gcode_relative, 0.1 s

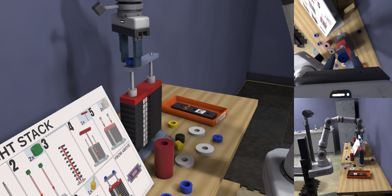R 566 -27 1131, -1 0 -100, 76 -65 0, 50. Camera 347 801 1378, 19 -90 -39, -98 -21 0

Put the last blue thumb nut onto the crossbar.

G91 G1 X0.1 Y0.0 Z2.9
